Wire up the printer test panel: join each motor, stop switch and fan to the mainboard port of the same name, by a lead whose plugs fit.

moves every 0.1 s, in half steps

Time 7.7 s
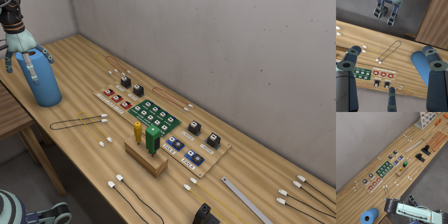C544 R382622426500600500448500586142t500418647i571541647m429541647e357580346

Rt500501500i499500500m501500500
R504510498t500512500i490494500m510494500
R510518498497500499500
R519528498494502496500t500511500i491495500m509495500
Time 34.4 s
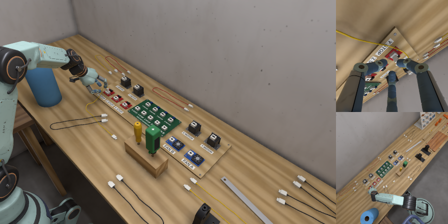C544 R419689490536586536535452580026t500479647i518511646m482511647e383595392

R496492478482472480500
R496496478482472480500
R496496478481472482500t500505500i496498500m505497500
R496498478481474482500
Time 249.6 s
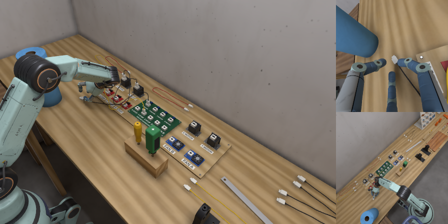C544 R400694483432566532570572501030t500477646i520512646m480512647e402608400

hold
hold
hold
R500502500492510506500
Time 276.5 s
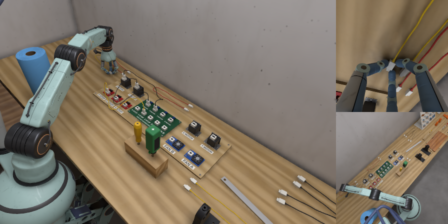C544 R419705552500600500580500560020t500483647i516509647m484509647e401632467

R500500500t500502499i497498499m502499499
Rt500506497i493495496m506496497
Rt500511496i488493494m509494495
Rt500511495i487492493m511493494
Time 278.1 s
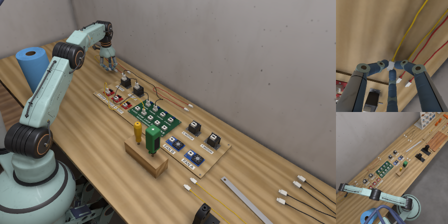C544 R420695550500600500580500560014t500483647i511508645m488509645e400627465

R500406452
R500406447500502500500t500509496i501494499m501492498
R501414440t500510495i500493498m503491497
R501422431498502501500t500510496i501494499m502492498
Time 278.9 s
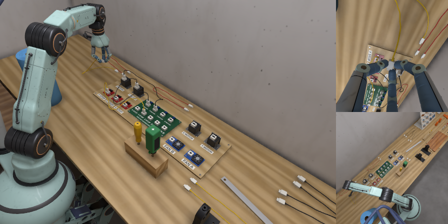C544 R420666518500600501582500557014t500482647i511507645m488508645e398595434

R502500395
R501500394498502501500i499492498m504491496
R500500392500504500500
R501502394
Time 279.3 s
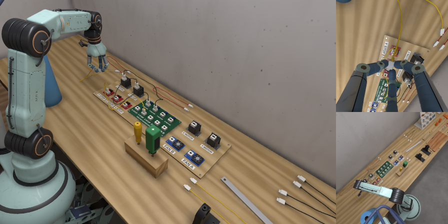C544 R421666495500600501583499555014t500482647i511507645m488508645e394585413

R501516398498502501500
R501532402
R502552413497502499500
R501568427
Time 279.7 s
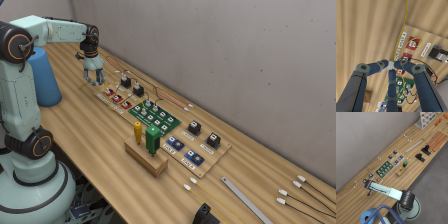C544 R421672474500600501584499554014t500482647i511507645m488508645e389581398

R501582436498502501500
R502588442
R501594455500502500500
R502594471499504498500
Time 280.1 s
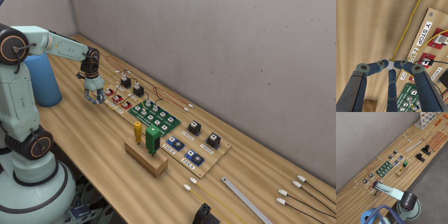C544 R421691462500600500585500553014t500482647i511507645m488508645e389580397

R500578485
R500554496
R499528498
R500508500t500510496i501495499m500494499
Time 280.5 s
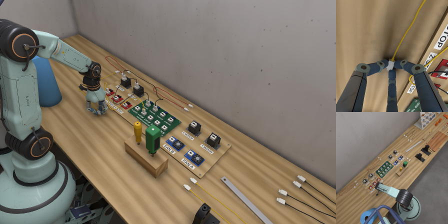C544 R422704460500600500586500552014t500482647i511507645m488508645e392582403

hold
hold
Rt500511495m501494498
R500504500
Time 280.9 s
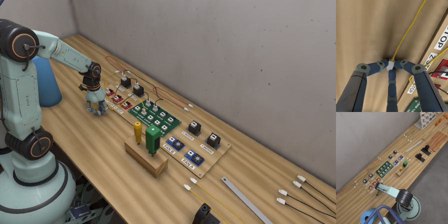C544 R422704460501600500585500552015t500482647i512507645m488508645e392582403

R500506500
R500508500
R500500500t500511495i499494498m503492497
Ri499493498
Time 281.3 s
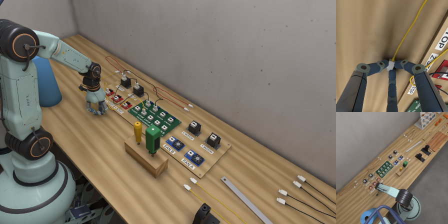C544 R421704459500600500585500552014t500483647i512508645m488508645e392582403

hold
Ri500493499
hold
hold
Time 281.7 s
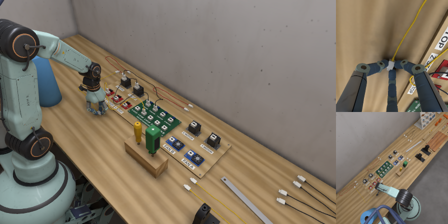C544 R421704459501600500585500552014t500483647i512507646m488508645e392582403

R501500502t500506497i500496499m501496499
Rt500501500i500500499m500499500
Rt500498500i502501500m498501500
Rt500496500i504502500m496502500
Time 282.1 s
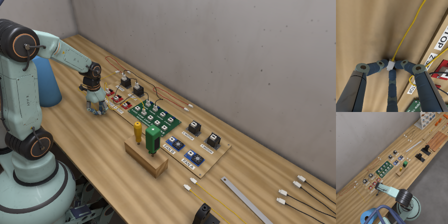C544 R422704460501600500585500552017t500481647i512509645m487509645e392582403

Rt500494499i508503500m493503500
Rt500494500i508503501m492503501
Rt500497500m495502501
hold
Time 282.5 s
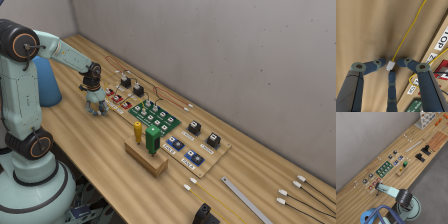C544 R422704460501600500585500552032t500475647i520512646m480512646e392582403

hold
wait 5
R500478500
R499452498
R499428498
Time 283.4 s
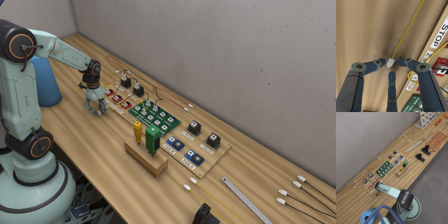C544 R422700460501600500585499552032t500475647i520512646m480512646e390581400

R500418500
R500428500
R500450500
R500476500
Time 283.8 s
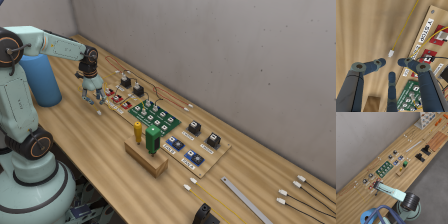C544 R421685460501600500585499552032t500475647i520512646m480512646e386580392

hold
R500500500
hold
hold
B500495500
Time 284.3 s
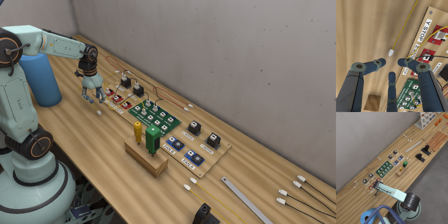C544 R422684460501600500585500552032t500475647i520512646m480512646e386580392

B501487500
B502479500
B503473500
B503471500
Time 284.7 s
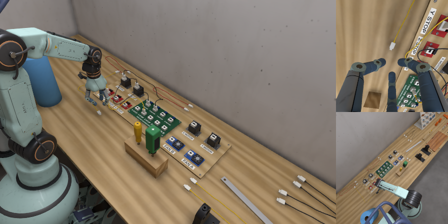C544 R428684455501600500585500552032t500475647i520512646m480512646e392580387

B502473500
B502479500
B501486500
hold
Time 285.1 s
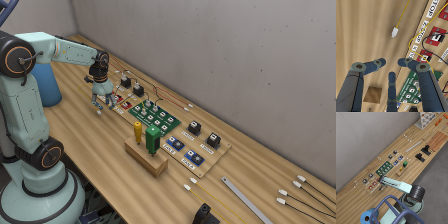C544 R436684448500600500585500552032t500475647i520512646m480512646e400580381

hold
hold
hold
hold
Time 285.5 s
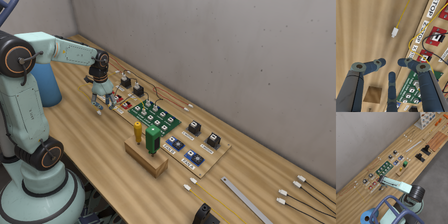C544 R435684449501600500585500552032t500475647i520512646m480512646e400580381

hold
hold
R492488506500494500500t500501500i499500500
R486476513499488498500t500508497i490494496m510494496
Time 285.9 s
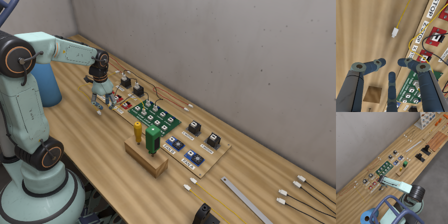C544 R435683449501600500585500553032t500476647i520512646m480512646e400580380

R484476514497478497500t500503500i498499500m502499500
R485480516492470497500t500511496i487492494m513493494
R483486517490464498500t500498501i502501501m497501501
R482488517490462498500i504502502m496502502
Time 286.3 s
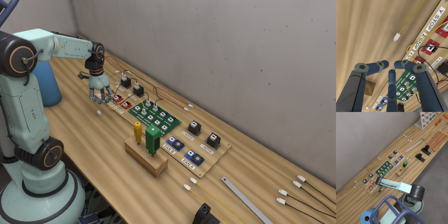C544 R431678452503600496572501570013t500484644i511507643m488507643e401580381

R481490516489464496500
R482492517489466496500t500498501
R480496518488464499500m499501501
R481496520488464499500
